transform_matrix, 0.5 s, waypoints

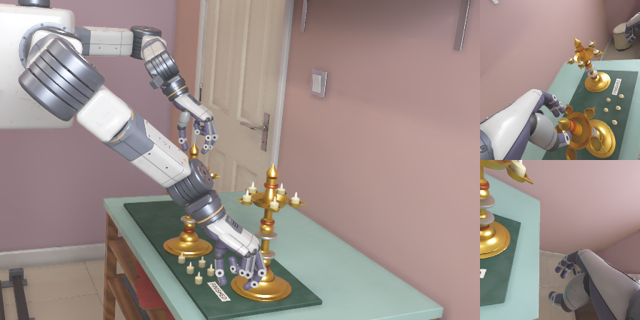R 378 -521 933, 0 0 -100, 86 -50 0, 36, tips 15 21 125, 24 74 126, 6 69 124, -10 40 66, -21 39 60. L 440 -77 1095, 0 0 -100, -83 56 0, 36, tips 15 -21 125, 24 -72 126, 6 -73 126, -10 -40 66, -22 -39 60. Base. Camera -83 -1474 1440, 41 88 -24, 91 -40 8
right matrix: 0.502 0.865 0.001 0.378 0.865 -0.502 0.004 -0.521 0.004 -0.001 -1.000 0.933; gripper: 0.036; thumb: 0.015 0.021 0.125; index: 0.024 0.074 0.126; middle: 0.006 0.069 0.124; ring: -0.010 0.040 0.066; little: -0.021 0.039 0.060
left matrix: -0.559 -0.829 0.001 0.440 -0.829 0.559 -0.004 -0.077 0.003 -0.003 -1.000 1.095; gripper: 0.036; thumb: 0.015 -0.021 0.125; index: 0.024 -0.072 0.126; middle: 0.006 -0.073 0.126; ring: -0.010 -0.040 0.066; little: -0.022 -0.039 0.060
base: 0.000 0.000 0.000

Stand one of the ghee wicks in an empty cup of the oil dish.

right matrix: 0.502 0.865 0.001 0.378 0.865 -0.502 0.004 -0.520 0.004 -0.001 -1.000 0.933; gripper: 0.072; thumb: 0.015 -0.013 0.123; index: 0.016 0.106 0.124; middle: 0.006 0.043 0.078
left matrix: -0.564 -0.826 -0.001 0.440 -0.826 0.564 -0.001 -0.077 0.001 0.000 -1.000 1.095; gripper: 0.037; thumb: 0.016 -0.021 0.125; index: 0.024 -0.073 0.126; middle: 0.006 -0.072 0.126; little: -0.021 -0.039 0.059
